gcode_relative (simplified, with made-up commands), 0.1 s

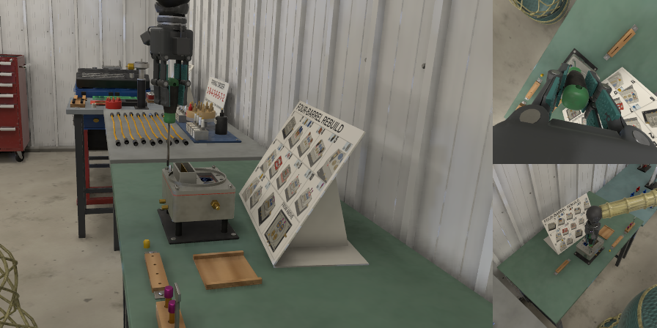R 602 136 280, 0 0 -100, 59 81 0, 31. Base. Camera 1010 -857 413, -21 94 -26, 97 24 6

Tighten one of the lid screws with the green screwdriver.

G91 G1 X0.1 Y0.6 Z-0.9 A0.1 B0.2 C8.2 S0.0
